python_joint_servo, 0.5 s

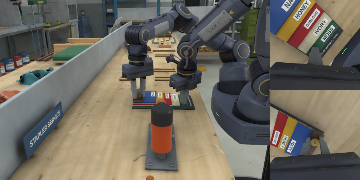R joints -26 66 34 56 -45 82 -66, 499 144 52, 0 0 -100, 81 58 0, 25. L joints -9 11 -1 129 -7 40 -41, 326 139 27, 1 -26 -96, -82 -56 14, 0. Torso joints 442. Base. Camera 416 1030 388, 10 -94 -34, -99 -10 -2
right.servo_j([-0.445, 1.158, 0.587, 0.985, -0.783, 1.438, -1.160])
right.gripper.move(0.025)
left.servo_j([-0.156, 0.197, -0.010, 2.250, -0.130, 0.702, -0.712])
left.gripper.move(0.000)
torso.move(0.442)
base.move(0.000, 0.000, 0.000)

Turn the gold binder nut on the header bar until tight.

right.servo_j([-0.530, 1.114, 0.382, 0.987, -0.610, 1.381, -0.006])
right.gripper.move(0.013)
left.servo_j([-0.153, 0.208, -0.011, 2.255, -0.132, 0.685, -0.715])
torso.move(0.440)
